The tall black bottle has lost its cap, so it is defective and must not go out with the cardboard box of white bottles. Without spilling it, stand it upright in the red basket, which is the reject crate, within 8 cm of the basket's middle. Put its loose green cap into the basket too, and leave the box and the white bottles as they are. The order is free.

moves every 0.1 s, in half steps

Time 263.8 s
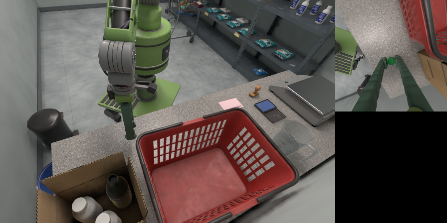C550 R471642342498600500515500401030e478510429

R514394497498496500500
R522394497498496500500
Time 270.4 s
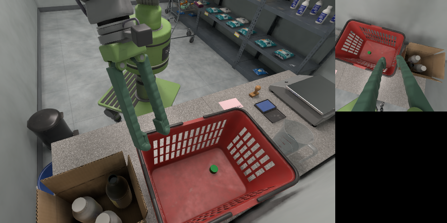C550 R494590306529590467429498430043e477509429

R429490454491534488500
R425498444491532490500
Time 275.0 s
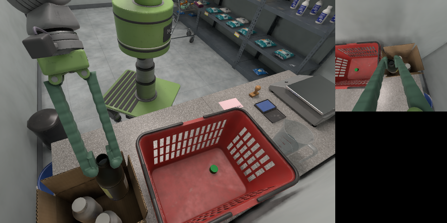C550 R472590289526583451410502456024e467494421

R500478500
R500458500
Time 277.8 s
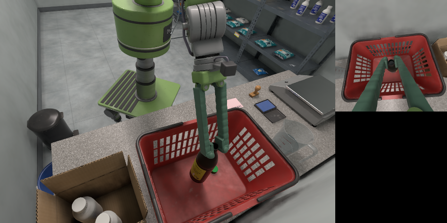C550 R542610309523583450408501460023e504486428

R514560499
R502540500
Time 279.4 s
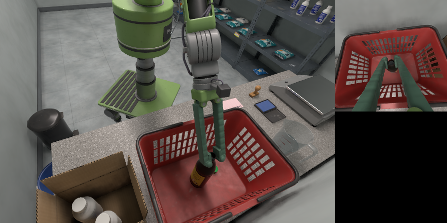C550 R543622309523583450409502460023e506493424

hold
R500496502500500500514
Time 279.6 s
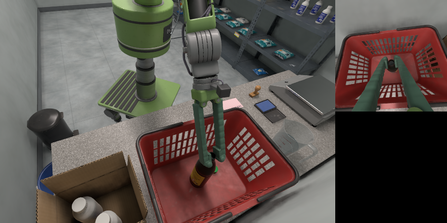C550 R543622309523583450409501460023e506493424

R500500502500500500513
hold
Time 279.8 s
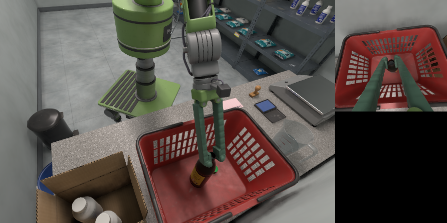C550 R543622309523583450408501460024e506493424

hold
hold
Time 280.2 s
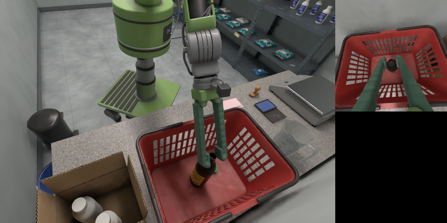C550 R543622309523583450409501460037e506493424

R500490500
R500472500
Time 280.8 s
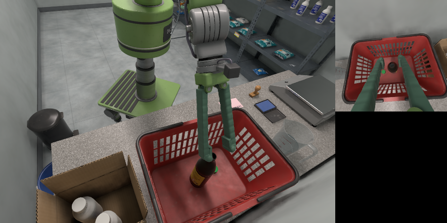C550 R543606309523583449409501460061e505484429

R500428502
R500450502
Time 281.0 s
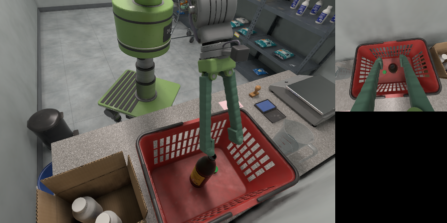C550 R543597309523583450408501460070e504480431

R500472502
hold
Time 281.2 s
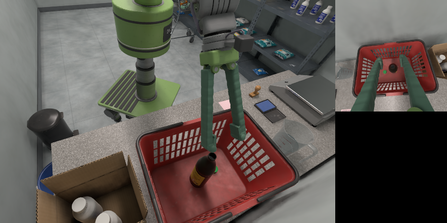C550 R543594309523583450409501460070e504478432

hold
hold
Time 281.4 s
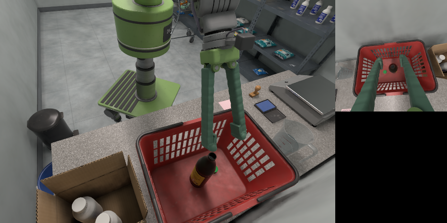C550 R543594309523583450409501460070e504478432

hold
hold
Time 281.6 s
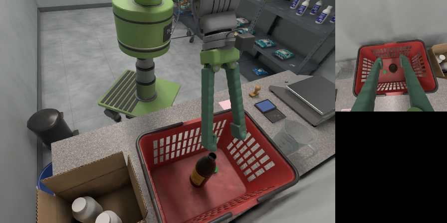C550 R543594309523583450409501460070e504478432

hold
hold
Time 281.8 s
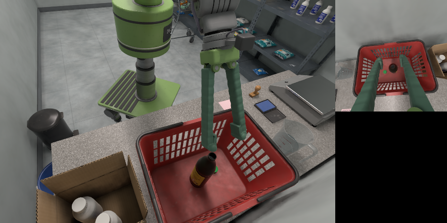C550 R543594309523583450409501460070e504478432

hold
hold
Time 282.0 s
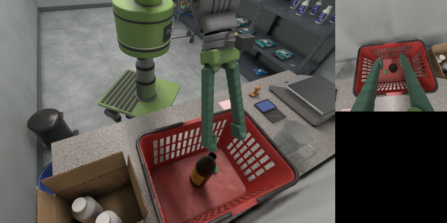C550 R543594309523583450409501460070e504478432

done
